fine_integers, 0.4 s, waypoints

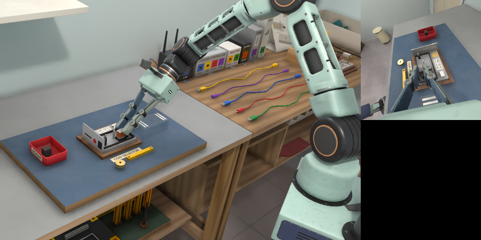R 581 17 82, 26 69 -68, 94 -35 0, 14. Camera 83 977 757, 29 -81 -50, -90 -41 15
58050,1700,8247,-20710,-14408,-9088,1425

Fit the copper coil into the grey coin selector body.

58040,1687,7548,-20720,-14412,-9088,947
